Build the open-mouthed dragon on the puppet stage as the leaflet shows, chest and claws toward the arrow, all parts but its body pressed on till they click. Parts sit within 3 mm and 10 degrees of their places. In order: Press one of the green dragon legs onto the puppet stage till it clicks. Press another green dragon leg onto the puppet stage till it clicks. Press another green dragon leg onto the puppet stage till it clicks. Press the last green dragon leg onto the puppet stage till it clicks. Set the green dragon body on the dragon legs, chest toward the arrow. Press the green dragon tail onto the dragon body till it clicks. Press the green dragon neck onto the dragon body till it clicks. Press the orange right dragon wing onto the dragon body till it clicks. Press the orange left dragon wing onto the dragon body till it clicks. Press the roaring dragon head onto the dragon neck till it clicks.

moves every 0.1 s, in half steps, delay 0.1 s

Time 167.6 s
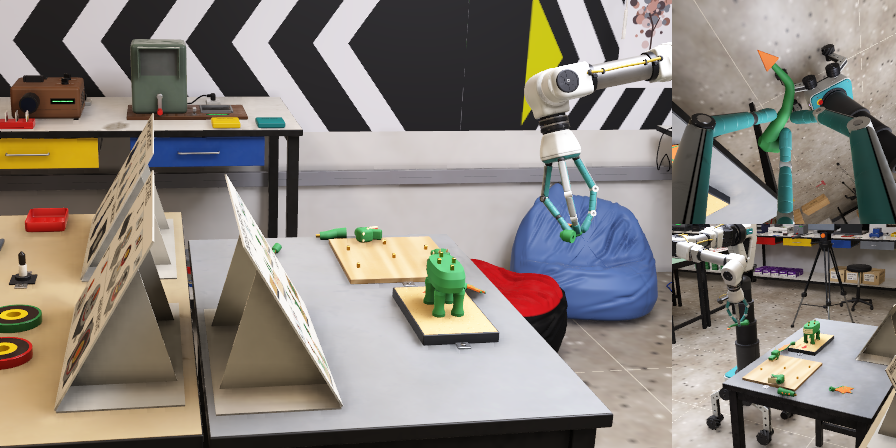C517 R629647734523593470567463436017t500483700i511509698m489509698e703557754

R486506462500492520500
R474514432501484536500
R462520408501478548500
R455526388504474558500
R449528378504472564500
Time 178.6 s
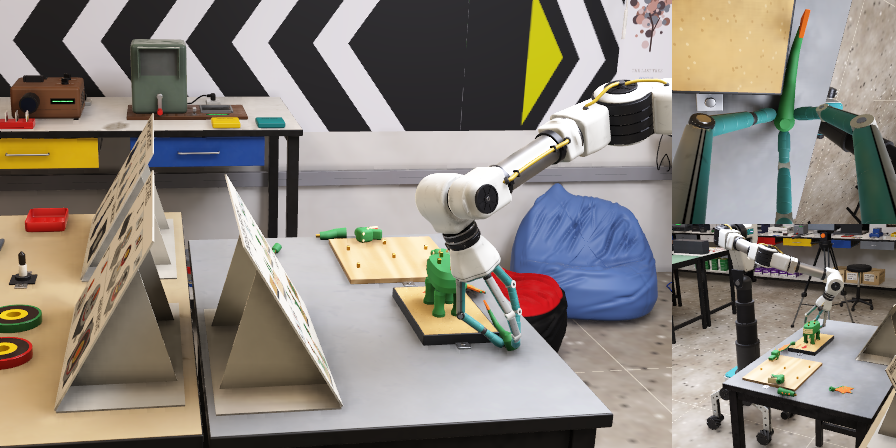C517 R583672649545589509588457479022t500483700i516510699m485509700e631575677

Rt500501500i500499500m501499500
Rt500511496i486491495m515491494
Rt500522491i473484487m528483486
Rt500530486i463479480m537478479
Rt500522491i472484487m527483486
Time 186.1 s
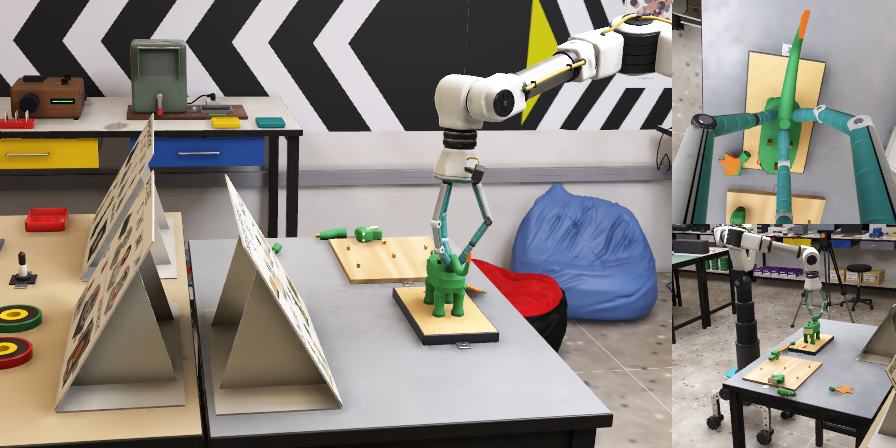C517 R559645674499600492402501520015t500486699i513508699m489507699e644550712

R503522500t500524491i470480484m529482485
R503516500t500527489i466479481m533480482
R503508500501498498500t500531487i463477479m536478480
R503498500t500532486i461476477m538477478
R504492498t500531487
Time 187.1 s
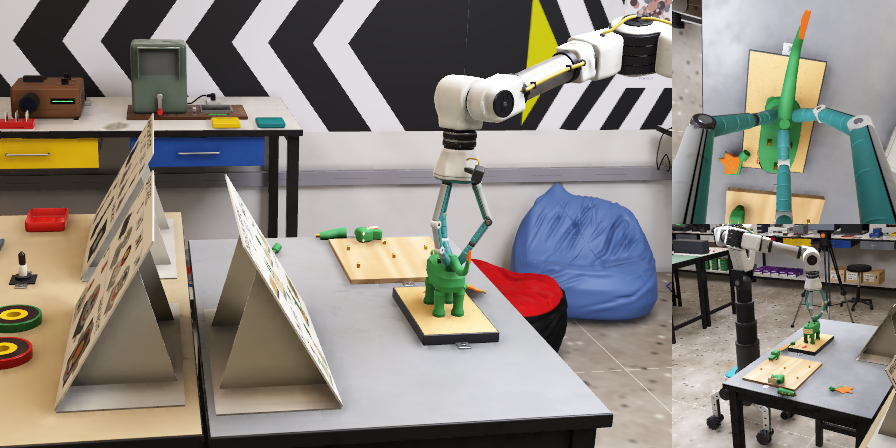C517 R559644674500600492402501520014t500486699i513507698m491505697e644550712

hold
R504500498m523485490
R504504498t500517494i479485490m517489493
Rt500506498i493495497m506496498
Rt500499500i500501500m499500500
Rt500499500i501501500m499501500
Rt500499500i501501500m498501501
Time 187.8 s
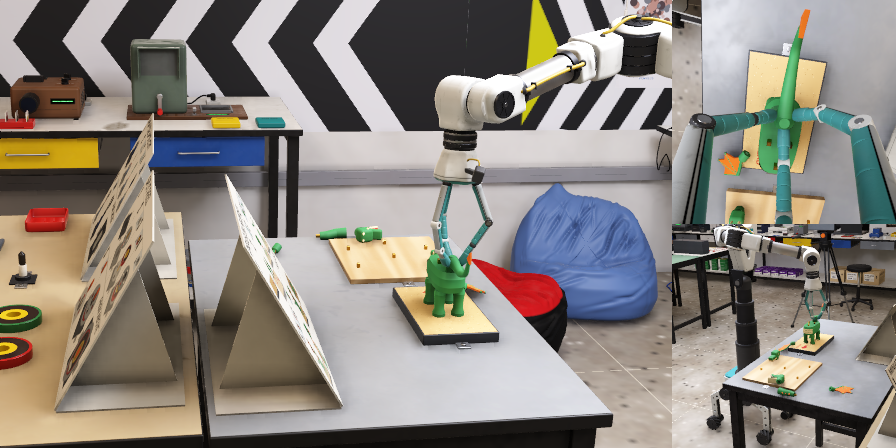C517 R560645674500600492402501520017t500483699i515509699m490505697e644550712

Rt500498500i501500500m497502501
Rt500495500i504502500m492505501
Rt500494500i506503500m489506502
Ri505502500m488507502
Ri502501500m495503501
Rm500500501
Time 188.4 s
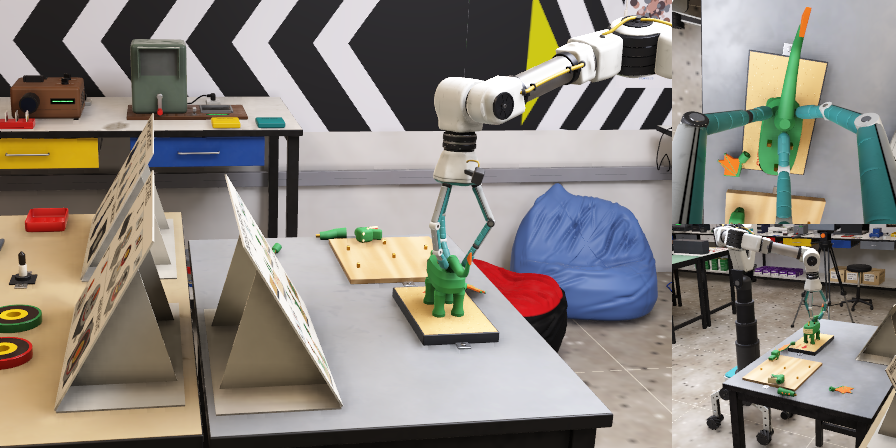C517 R560645674500600492402501520033t500477699i520512699m480511699e644550712

hold
hold
hold
hold
R503484500
R503472500
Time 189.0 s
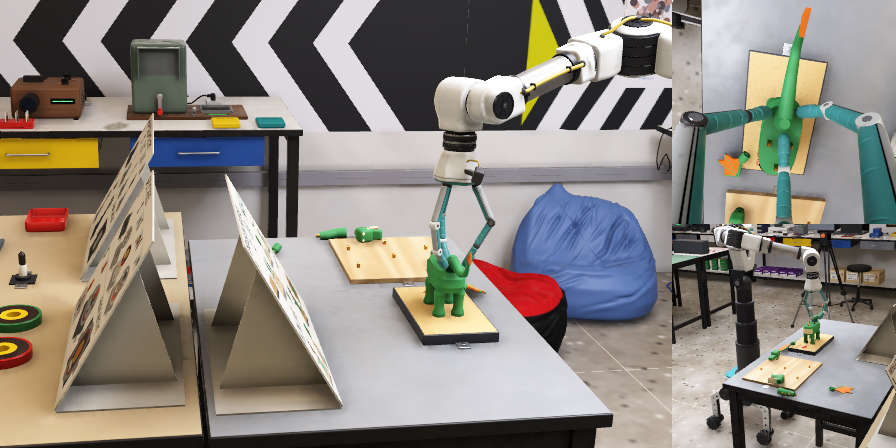C517 R560645674500600492402501520034t500477699i521512699m480512700e644550712

R504452501
R504440501e502478501
R503438502e504472501
R503442502e503478500
R502460501
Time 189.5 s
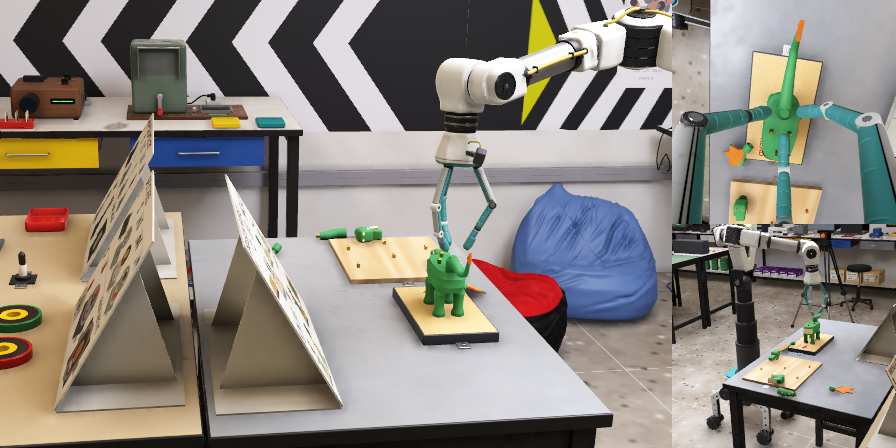C517 R560635674500600492402501520034t500477699i521512699m480512700e645546713

R503476500
hold
hold
hold
hold
B502496500
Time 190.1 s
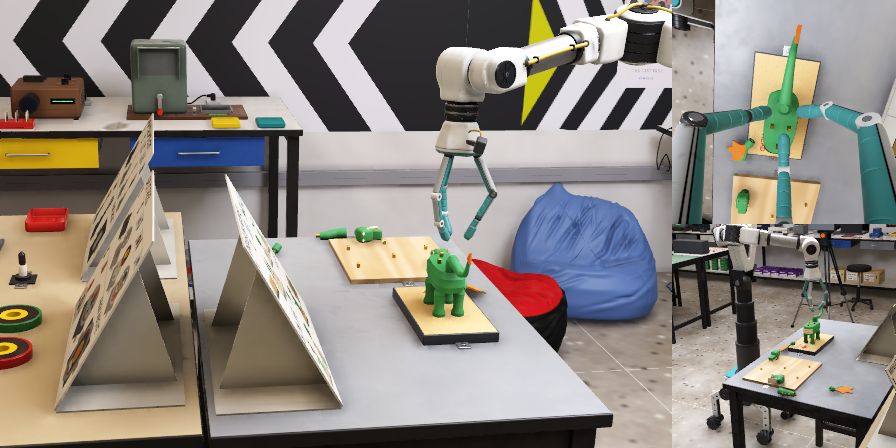C517 R560632675500600492402501520034t500477699i521512699m480512700e645545714

B506488500
B510478500
B514469500
B517461500
B521454499
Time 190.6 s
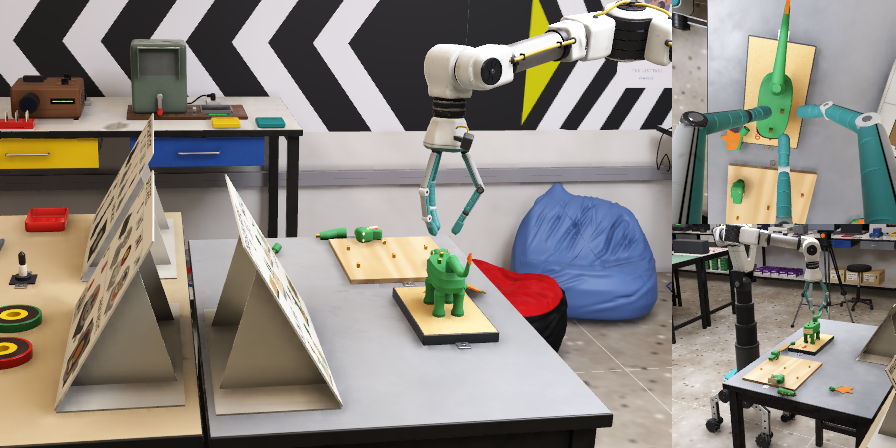C517 R553632683500600493402501520034t500477699i521512699m480512700e640545721

B524449499
B526444500
B527441500
B529438500
B530437499
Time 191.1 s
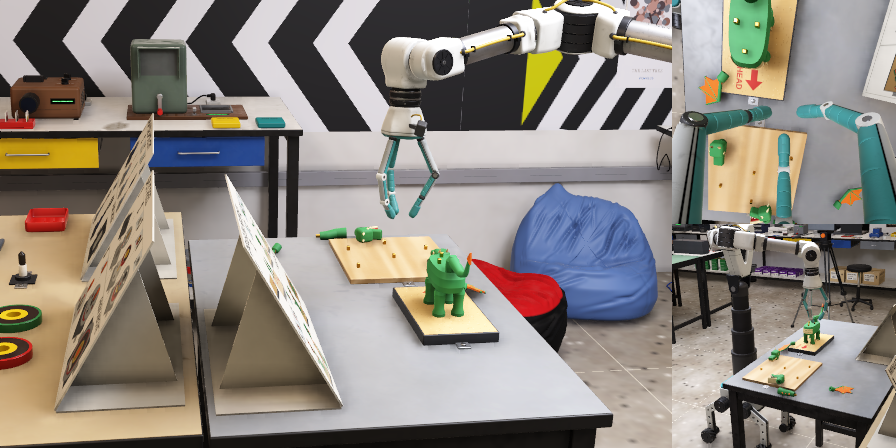C517 R533632714500600492402501520034t500477699i521512699m480512700e619545752

B529436499
B528438500
B528440500
B526444499
B523450499
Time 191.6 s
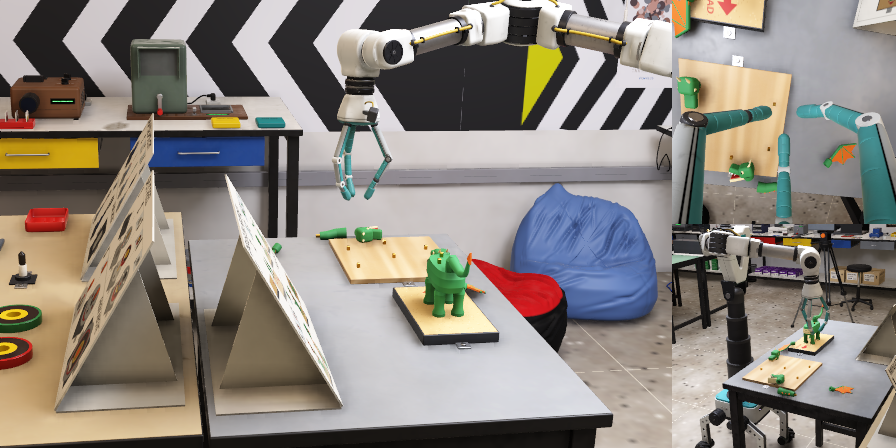C517 R512633743500600492402501520034t500477699i521512699m480512700e598545781

B520456500
B517463500
B513471500
B509480500
B505489500
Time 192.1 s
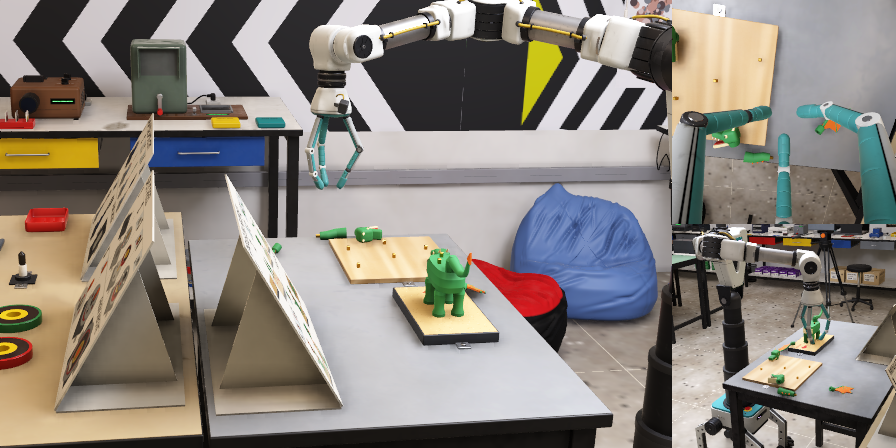C517 R501633759500600492402502520034t500477699i521512699m480512700e588545796

hold
hold
hold
hold
hold
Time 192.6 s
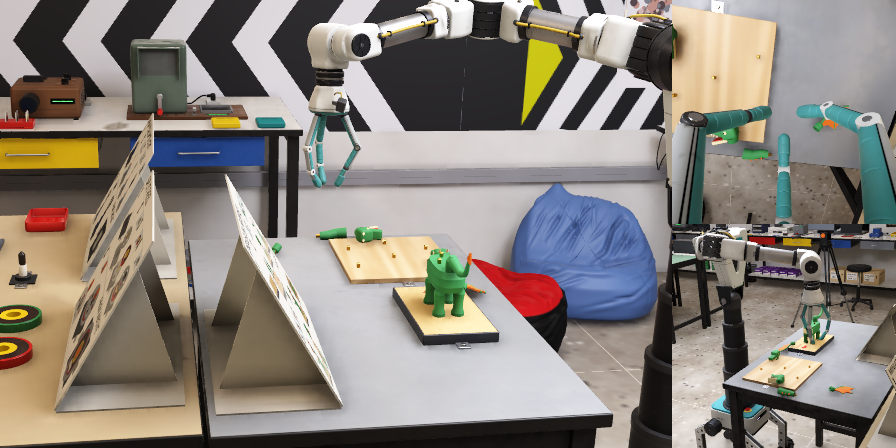C517 R501632759500600492402501520034t500477699i521512699m480512700e586544798

hold
hold
hold
hold
hold
R506508515t500496501i503502501m497502500
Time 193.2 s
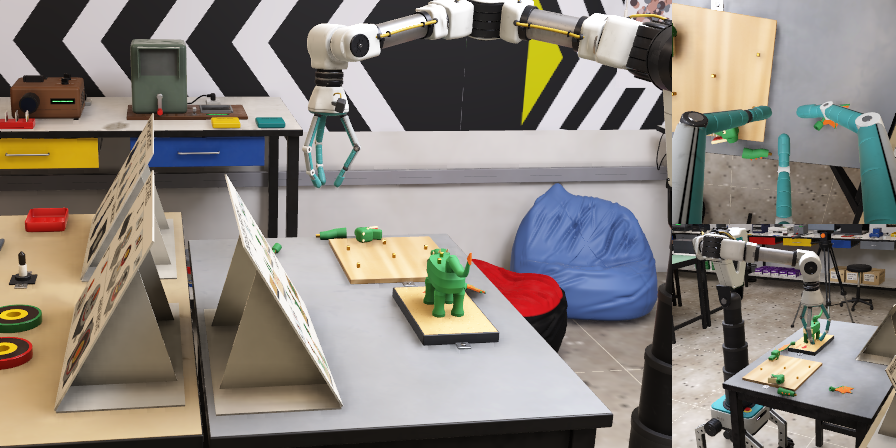C517 R500632760500600492402501520034t500477699i521512699m480512700e586545799

R509520537503500500500
R514538568504502501500t500497500
R515552592506502499500
R519564610507504500500e522530534
R519570620507504500500e523530533
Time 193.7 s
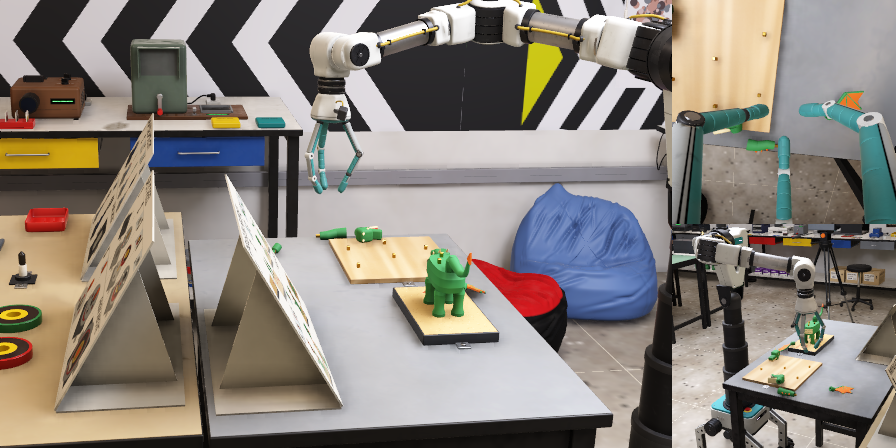C517 R502639771500600494402501521041t500473699i523514700m477513700e589548802

R521572621507502500500
R520566616507502500500
R517556596507502500500
R514542571
R509522542
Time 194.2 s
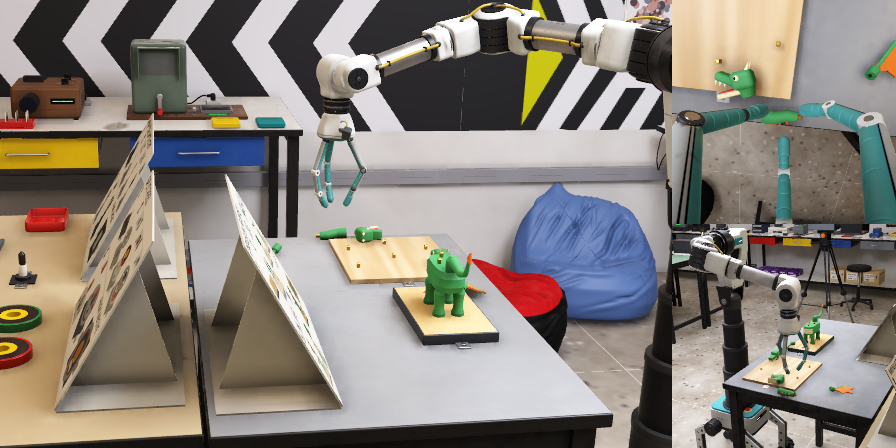C517 R505653794500600498403500523041t500473699i523514700m477513700e593553809

R505510519
R504500505
hold
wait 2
R504514498
R504532498
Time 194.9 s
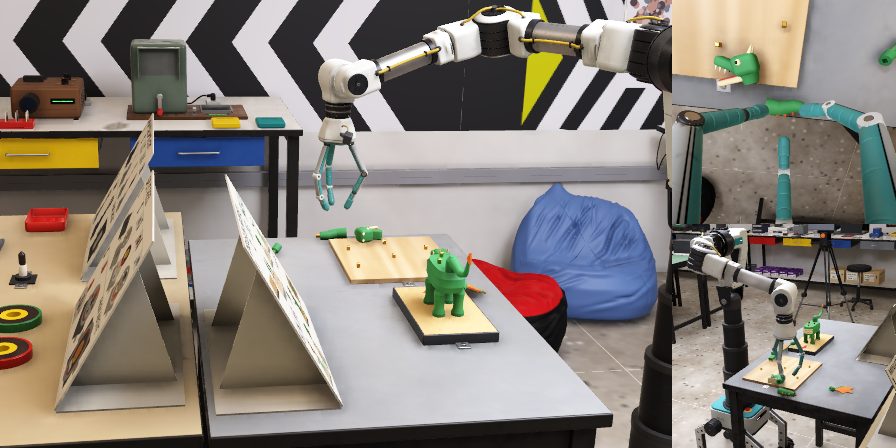C517 R506655798500600499403500523041t500473699i523514700m477513700e594555810

R504556501
R504570501e477532477
R504570501
R503562500
R504550498
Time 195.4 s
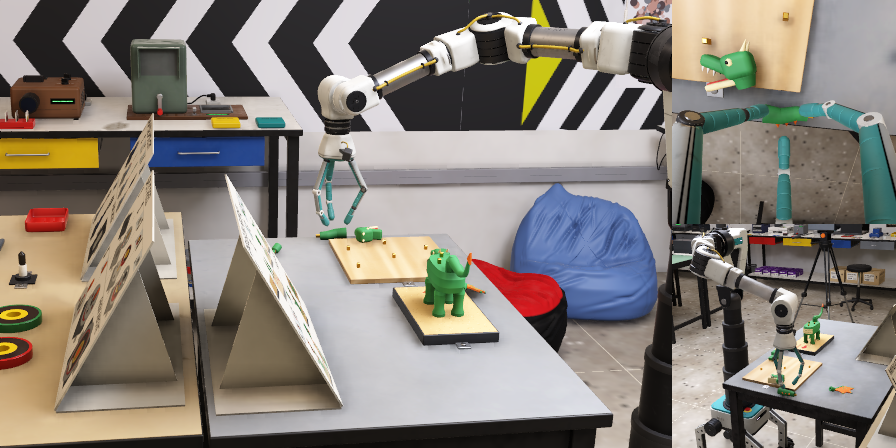C517 R506666799500600499403500523041t500473699i523514700m477513700e592559807

R503538500502500501500
R504522498
hold
R504500498
Rt500502500i497498500m503498500
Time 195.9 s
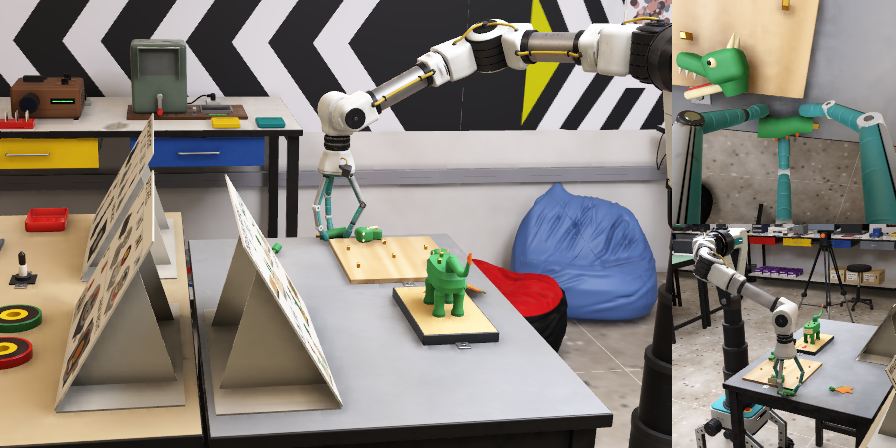C517 R506674799500600500403500523041t500473699i523514700m477513700e591563806

Rt500508500i492495500m507496500
Rt500511500i495497500m505497500
Rt500504500i495497500m505497500
Ri498499499m502499499
Rt500503499i493496498m507495498
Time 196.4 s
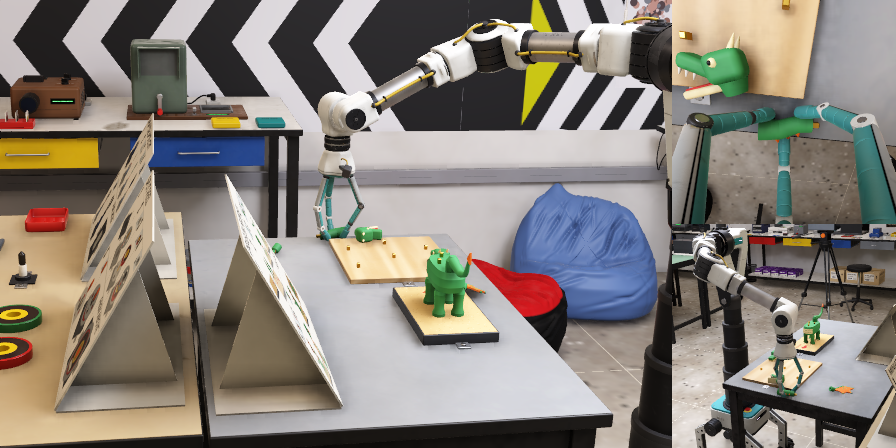C517 R506674799500600500403500523028t500480700i518509700m481511700e591563806

Rt500507498i490495496m511494496
hold
Rt500505499i491497498m511494497
Rt500504499i493500499
hold
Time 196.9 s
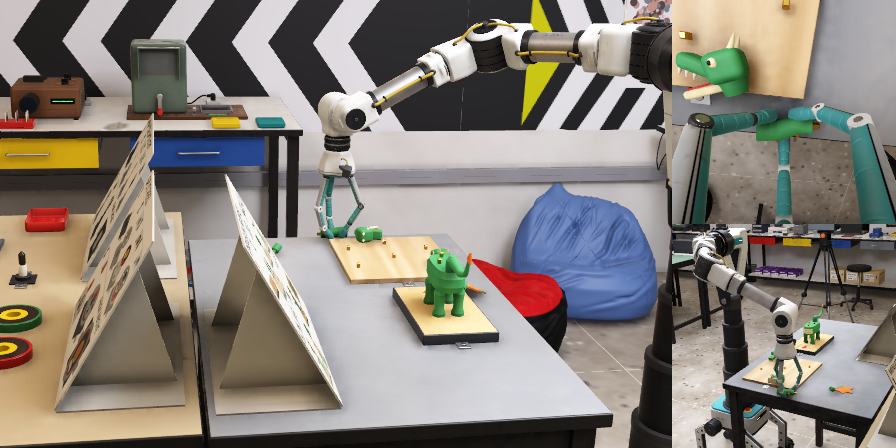C517 R506674799500600500403500523021t500484698i513505698m482510700e591563806

hold
hold
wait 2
R504486498
R504474498
R504458498t500503499i493501498m510493496
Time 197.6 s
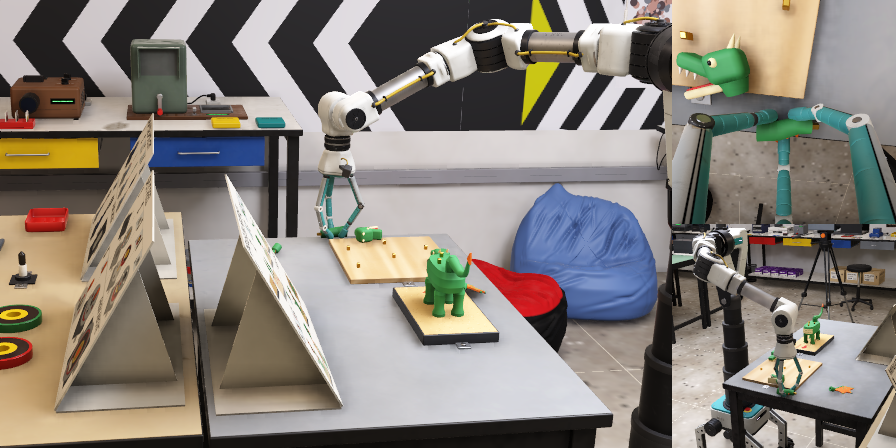C517 R506673799500600500403500523021t500485698i513505698m482510700e591563806

R504450498
R501444498
R504448498
R502460497i494502499
hold
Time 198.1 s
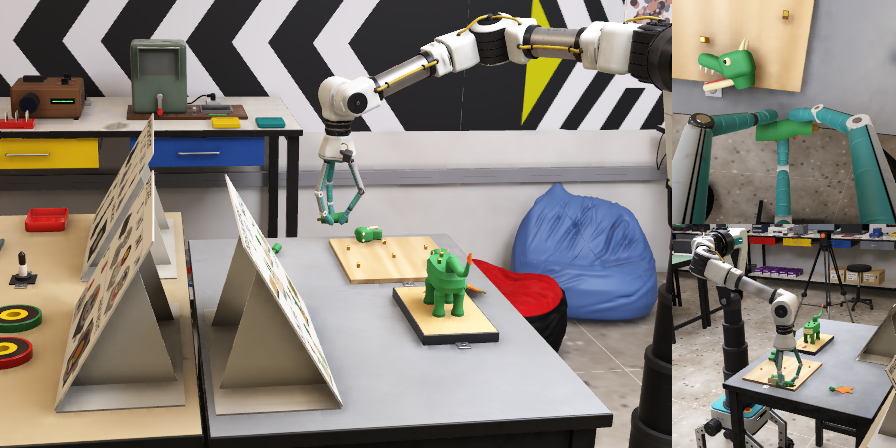C517 R506664799500600500403500523020t500485698i512505698m481510700e593559808

Ri495498499m511495497
hold
hold
hold
R501496496500488500500i494501498m510494497
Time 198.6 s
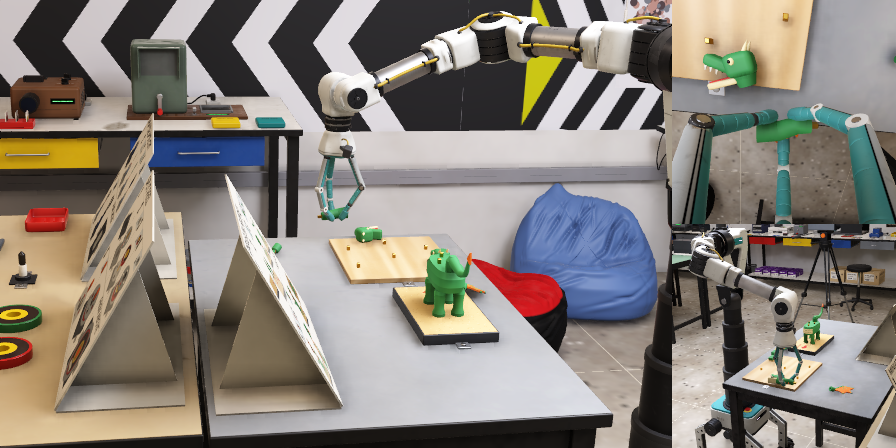C517 R506663799500600500403500523020t500485698i513504698m481510700e593558809

R498498493497472500500e491502488
R493500490496452502500
R490500487493434502500
R487502485493422502500
R487502485495416504500
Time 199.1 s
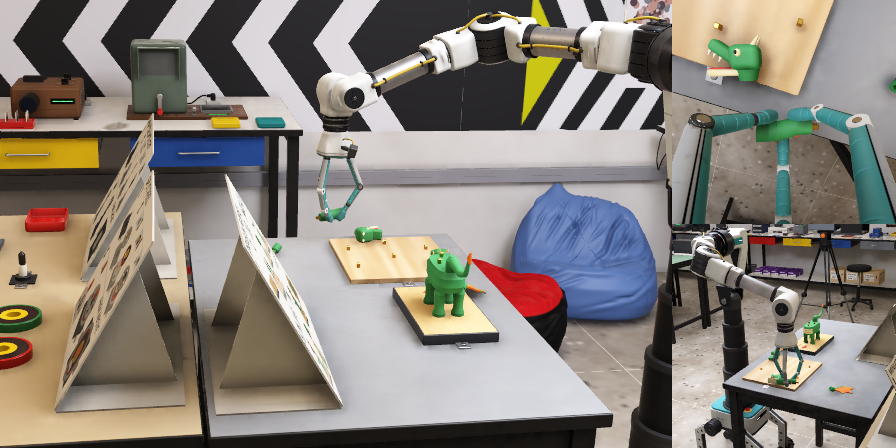C517 R504663797500600497400499496020t500485698i512505698m481510700e592559807

R487504485494414505500e484514478
R486502482494412508500
R486502482494410508500
R486502482494410508500
R485502483493412510500
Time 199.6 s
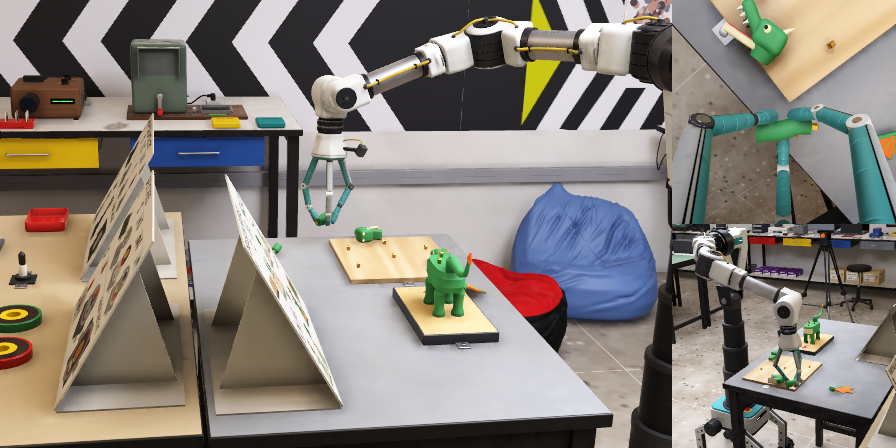C517 R501664794499600492420494440020t500485698i512505698m481510700e590561804

R487502485494412511500i494501499m510493497
R488502483493412512500e481518475
R486500482495412514500
R485500483495412514500
R485502483495412514500
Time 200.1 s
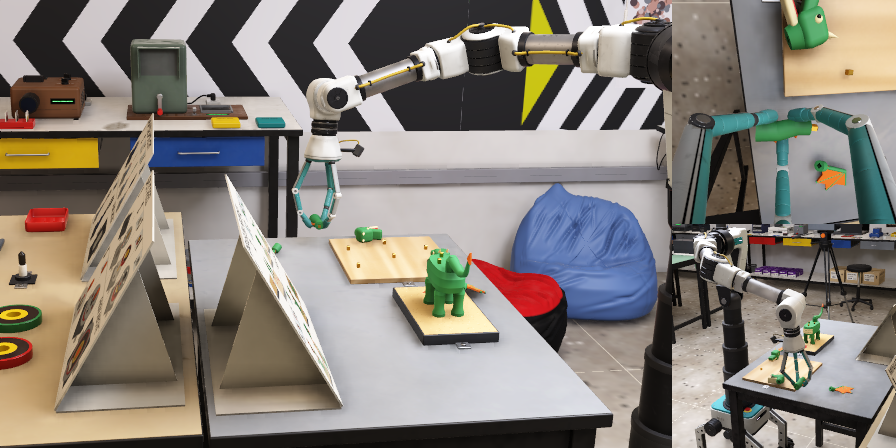C517 R496666790498599486476486404020t500485698i512505698m480509700e587565800

R485502483495412516500i495499498m512495496
R488502483495412516500
R488502483495412519500
R486500482495414519500e479520464
R486502482495416519500e480518460
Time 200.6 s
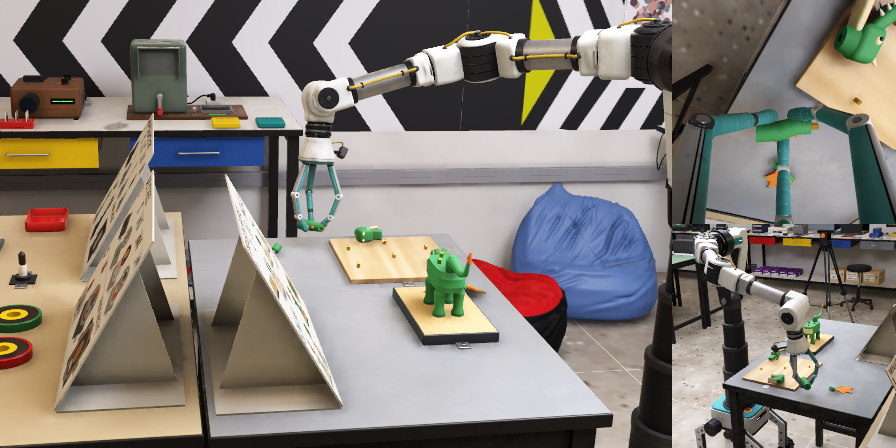C517 R493667787497598481537483409020t500485698i512504698m481510700e585569796

R488500483495420519500i494501499m510494497e477518457
R491500486497432518500e481520463
R496500489498448513500e483518467
R500498493498468509500
hold
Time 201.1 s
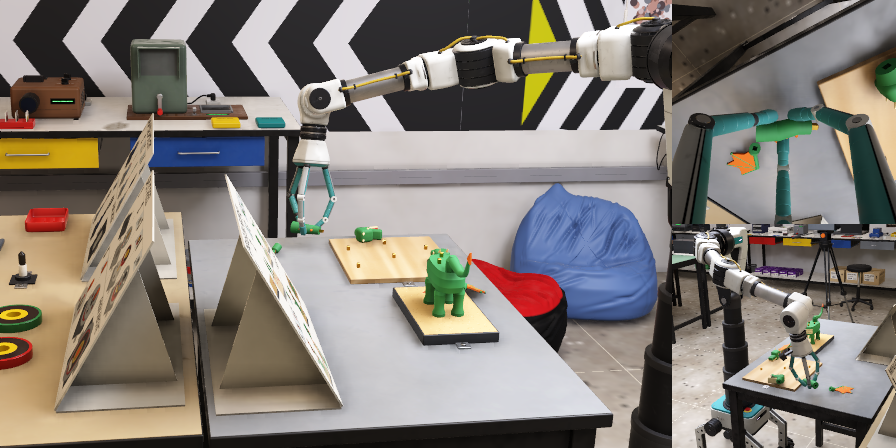C517 R490668784496597476574487434020t500485698i512505698m481510700e582571791

hold
hold
hold
Ri493501498m510493497
hold
